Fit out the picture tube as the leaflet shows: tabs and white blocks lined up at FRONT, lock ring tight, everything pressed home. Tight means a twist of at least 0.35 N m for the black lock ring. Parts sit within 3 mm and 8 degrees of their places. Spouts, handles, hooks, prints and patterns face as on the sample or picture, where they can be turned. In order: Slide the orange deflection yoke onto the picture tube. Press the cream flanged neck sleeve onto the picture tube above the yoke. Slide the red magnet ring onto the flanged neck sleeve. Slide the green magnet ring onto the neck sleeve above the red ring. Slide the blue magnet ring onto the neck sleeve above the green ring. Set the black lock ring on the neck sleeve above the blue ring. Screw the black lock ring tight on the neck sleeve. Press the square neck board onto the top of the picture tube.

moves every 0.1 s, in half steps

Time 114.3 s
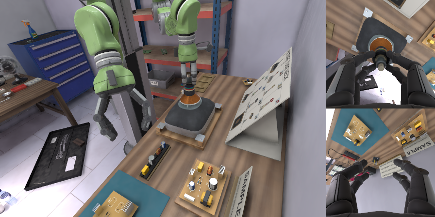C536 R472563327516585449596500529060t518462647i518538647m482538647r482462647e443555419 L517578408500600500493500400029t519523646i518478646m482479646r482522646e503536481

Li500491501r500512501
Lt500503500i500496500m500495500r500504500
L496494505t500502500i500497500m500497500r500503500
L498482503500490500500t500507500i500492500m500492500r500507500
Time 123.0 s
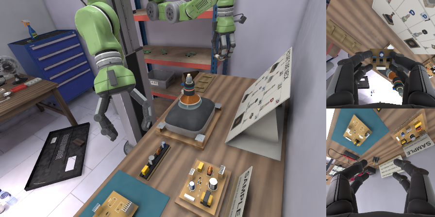C536 R472563327516585449596500529060t518462647i518538647m482538647r482462647e443555419 L555566437500600500514500401038t518527646i518473646m482473646r482530646e513527498

L424474445500538500500
L417472437499540502500
L418474440499540502500
L424478445499538502500
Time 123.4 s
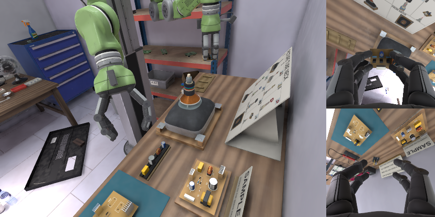C536 R472563327516585449596500529060t518462647i518538647m482538647r482462647e443555419 L538560424500600500485500401038t518527646i518473646m482473646r482530646e509523491

L429486448499536502500e482494464
L432490451499534502500e481500463
Re500496500 L432498451499534502500e481502463
L435508453497534500500e480502467
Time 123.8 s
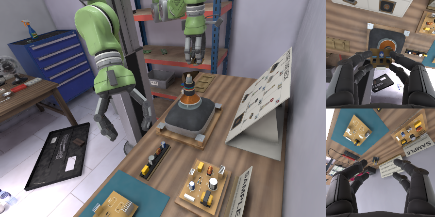C536 R472563327516584449596500529060t518462647i518538647m482538647r482462647e443555419 L523558413499600500459500409038t518527646i518473646m482473646r482530646e505522483

Re500496500 L453522469497524500500e484514478
L478528489499512502500
L496516499
hold
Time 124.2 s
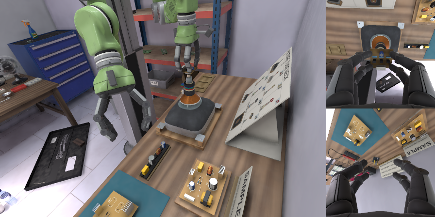C536 R471563327516585449596500529060t518462647i518538647m482538647r482462647e443555419 L517563408499600500448499414038t518527646i518473646m482473646r482530646e503524480

L501500506498500499500
hold
hold
L499498502
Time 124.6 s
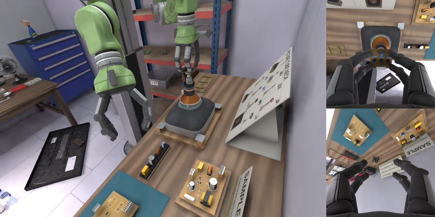C536 R472563327516585449596500529060t518462647i518538647m482538647r482462647e443555419 L517563408500600499448499414038t518527646i518473646m482473646r482530646e503525480

hold
L500502503
L502508504500498500500
L502514504
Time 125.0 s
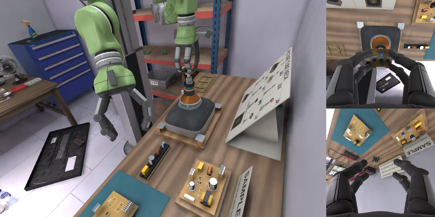C536 R472563327516585449596500529060t518462647i518538647m482538647r482462647e443555419 L517564408500600500449499414038t518527646i518473646m482473646r482530646e503526480

L500516503
L499518502
L500526503i500518495r500480495
L500520503
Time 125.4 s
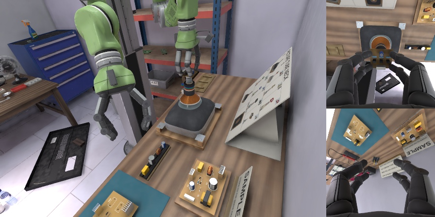C536 R471563327516584449596500529060t518462647i518538647m482538647r482462647e443555419 L517567408500600499449499414038t518527646i518473646m482473646r482529646e503528480

L500526503t500490497i500518494m500519494r500480494
L500530503
hold
Lt500488497i500521494m500521494r500477494
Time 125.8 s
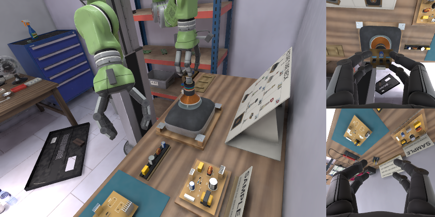C536 R471563328516584449596500529060t518462647i518538647m482538647r482462647e443555419 L517567408500600498449499414038t518527646i518473646m482473646r482529646e503528480

Lt500487496i500522493m500523493r500476493
Li500523493
L500530503
L500534503
L500536503
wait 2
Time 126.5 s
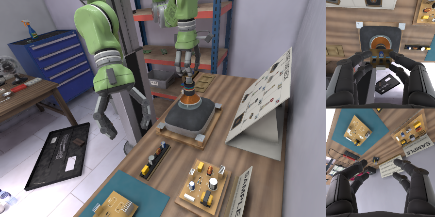C536 R471563328516584449596500529060t518462647i518538647m482538647r482462647e443555419 L517568408500600499449499414038t518527645i518473646m482473646r482529646e503529480

L500524503t500489497i500520494m500520494r500479494
L500512503t500499500i500507499m500507499r500492499
L500506503t500511501i500491501m500491501r500507501
L500500503t500515501i500486501m500486501r500512501
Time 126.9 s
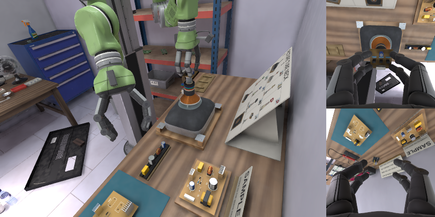C536 R471563327516585449596500529060t518462647i518538647m482538647r482462647e443555419 L517567408500600500449500414043t518531646i518472646m482472646r482529646e503528480

Lt500517501i500483501m500483501r500515501
Lt500509500r500514500
Lt500502500i500495500m500496500r500505500
L498496503t500499500i500500499r500500499
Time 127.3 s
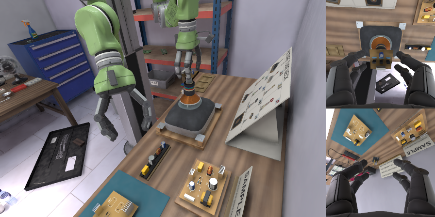C536 R472563327516585449596500529060t518462647i518538647m482538647r482462647e443555419 L517568408500600500449499414070t518543647i518457647m482457647r482544647e503528481

L498494503t500503500i500497500m500497500r500502500
L498482503t500509500i500491500m500491500r500508500
L502464504500498500500t500514500i500485500m500486500r500514500
L507444510497484498500t500517500i500483500m500483500r500518500
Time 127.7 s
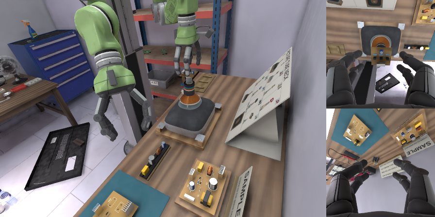C536 R471563327516585449596500529060t518462647i518538647m482538647r482462647e443555419 L517562408500600499451499413090t518553647i518447647m482447647r482552647e503525480

L514434521492468497500t500515501i500482500m500482500r500519500
L528450539491460496500t500511500i500487500m500486500
Re501498498 L544474554488454496500t500507499m500492499e506512548
L553504563488450496500t500504499
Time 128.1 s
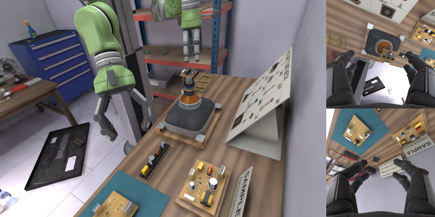C536 R471563327516585449596500529060t518462647i518538647m482538647r482462647e443555419 L525554416504600491480492402120t518567647i518431647m482431647r482569647e503522488

L554526564487448498500
L554542564484446498500
L554554561483444499500
L549564558483444499500
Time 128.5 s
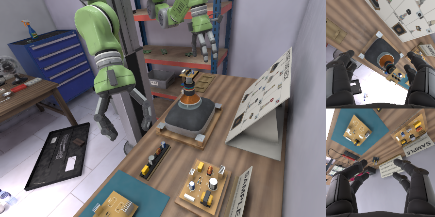C536 R472563327516585449596500529060t518462647i518538647m482538647r482462647e443555419 L537563429510598482521480404122t518569646i518431647m482431646r482569647e503534503

L544572554482444501500
L538576549480446503500
L535580544479446504500
L529582537479448504500
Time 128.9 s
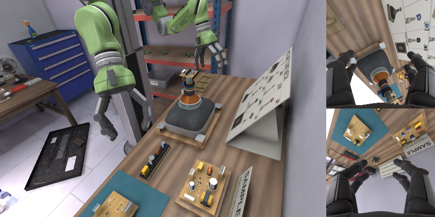C536 R471563327516585449596500529060t518462647i518538647m482538647r482462647e443555419 L545580438517595473558468425122t518569646i518431647m482431646r482569647e499546517

L524576528481452505500
L515562519484462505500
L509544514488474503500
L504524508494486501500
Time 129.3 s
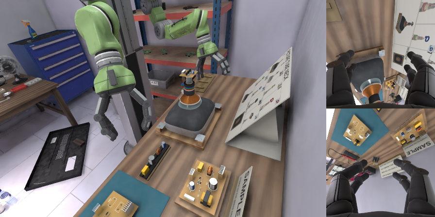C536 R472563327516585449596500529060t518462647i518538647m482538647r482462647e443555419 L549592442521592468576464446122t518569646i518431647m482431646r482569647e495551525

L499508504497496500500
hold
hold
Re500498500 Le502508497
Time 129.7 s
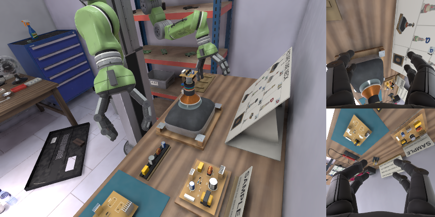C536 R472563327516585449596500529060t518462647i518538647m482538647r482462647e443555419 L549593442521592467576463446122t518569646i518431647m482431646r482569647e494552526

hold
hold
hold
hold
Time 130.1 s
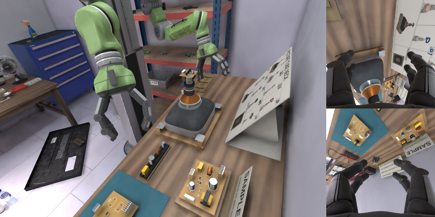C536 R472563327516585449596500529060t518462647i518538647m482538647r482462647e443555419 L549593442521592467576463446122t518569646i518431647m482431646r482569647e494553525

hold
hold
hold
hold
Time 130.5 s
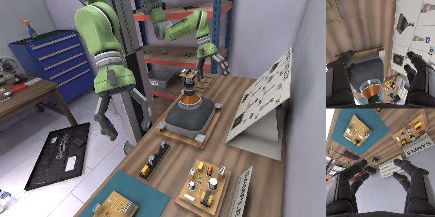C536 R472563327516585449596500529060t518462647i518538647m482538647r482462647e443555419 L549593442521592467576463446122t518569646i518431647m482431646r482569647e494553525

done
